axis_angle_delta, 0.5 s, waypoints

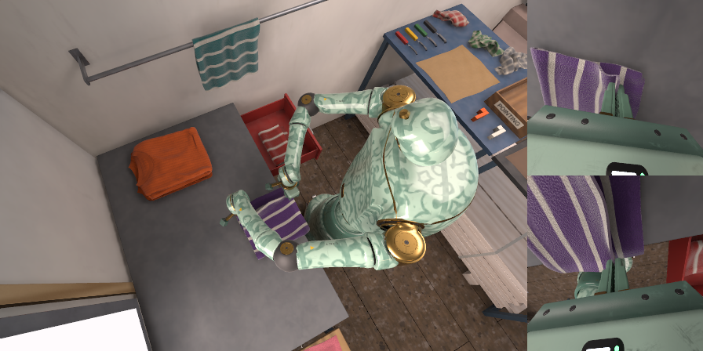R 371 15 847, -5 6 -100, 59 -81 -8, 3. L 541 160 847, -6 7 -100, 59 -80 -9, 3. Base. Camera 425 395 1996, 5 -36 -93, -99 -17 1

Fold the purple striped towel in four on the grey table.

right position: 2.7 -3.9 -3.2; rotation: -0.78 -0.62 0.06 4.4; gripper: 0.0
left position: 2.5 -3.6 -3.2; rotation: -0.81 -0.59 0.01 4.5; gripper: 0.2
base: 0.0 0.0 0.0
